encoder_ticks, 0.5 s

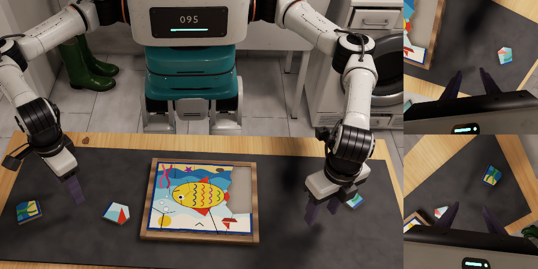R joints 88 46 -76 83 -93 102 84, 527 -298 75, 0 0 -100, -75 -67 0, 73. L joints 97 31 -91 51 -87 95 -135, 610 299 75, 0 0 -100, -42 91 0, 55. Torso joints 356. Base. Camera 1074 12 916, -65 1 -76, 2 100 0
3047,2576,1184,2987,988,3213,3002,73,3147,2402,1007,2632,1063,3130,517,55,356,0,0,2048

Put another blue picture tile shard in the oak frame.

3045,2579,1185,2991,988,3211,3002,73,3147,2400,1007,2632,1063,3131,519,55,356,0,0,2173
